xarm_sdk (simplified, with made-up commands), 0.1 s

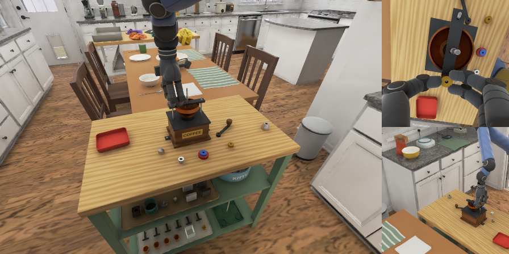R 746 43 173, -1 -1 -100, -92 -40 1, 12, tips 0 -19 157, 15 16 159, -15 16 159. Base. Head -3 38. Camera 143 -6 526, 79 -3 -62, -4 -100 0
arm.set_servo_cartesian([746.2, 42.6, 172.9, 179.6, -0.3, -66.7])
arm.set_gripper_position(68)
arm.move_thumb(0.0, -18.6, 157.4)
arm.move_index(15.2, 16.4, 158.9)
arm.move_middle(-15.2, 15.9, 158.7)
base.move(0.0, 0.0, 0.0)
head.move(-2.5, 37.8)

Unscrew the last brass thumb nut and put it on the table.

arm.set_servo_cartesian([745.8, 42.5, 173.5, 179.7, 0.0, -41.0])
arm.set_gripper_position(0)
arm.move_thumb(0.0, -8.8, 152.2)
arm.move_index(15.2, 8.7, 155.0)
arm.move_middle(-15.2, 9.8, 155.4)
head.move(-2.4, 37.9)
